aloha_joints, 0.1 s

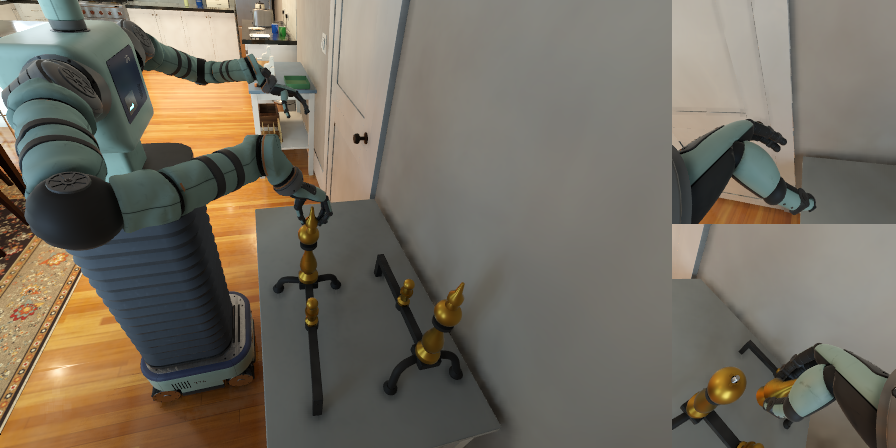R joints 36 79 -44 117 70 -71 74, 456 -327 1102, -1 0 -100, 100 -1 -1, 23, tips 13 20 105, 18 56 106, 4 56 106. L joints 32 58 -31 121 55 -79 124, 500 201 1158, 32 -56 -76, -87 -50 0, 69, tips 13 1 104, 18 -81 106, 3 -80 106. Torso joints 425. Base. Camera 350 -865 1552, 22 73 -64, 97 -24 6
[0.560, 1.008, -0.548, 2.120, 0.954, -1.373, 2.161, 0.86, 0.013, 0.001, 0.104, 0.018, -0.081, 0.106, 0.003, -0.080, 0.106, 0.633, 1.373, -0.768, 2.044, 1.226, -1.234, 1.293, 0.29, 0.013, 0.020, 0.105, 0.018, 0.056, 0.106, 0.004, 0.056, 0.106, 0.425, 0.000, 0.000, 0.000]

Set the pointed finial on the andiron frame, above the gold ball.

[0.559, 1.009, -0.548, 2.120, 0.954, -1.371, 2.160, 0.86, 0.013, 0.002, 0.104, 0.018, -0.081, 0.106, 0.003, -0.081, 0.106, 0.649, 1.351, -0.776, 2.054, 1.220, -1.268, 1.324, 0.11, 0.015, 0.036, 0.100, 0.017, 0.045, 0.102, 0.004, 0.050, 0.104, 0.425, 0.000, 0.000, 0.000]
